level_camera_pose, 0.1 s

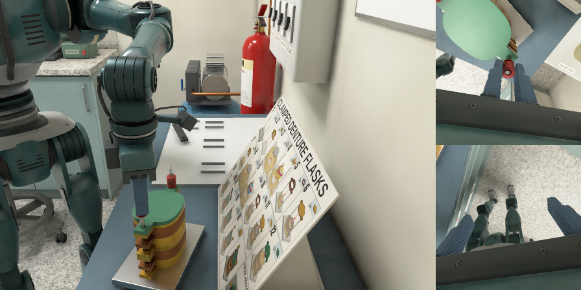R -446 122 488, 0 100 0, -76 0 -65, 110. L -127 333 475, -2 100 1, 26 2 -97, 18. Base. Camera 1347, 0 43 90, 100 0 0
R388531372500600500424500435110 L468583369498600501526502403018 B500500500

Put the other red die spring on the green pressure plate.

R388530372 L468585368499600501526502403000
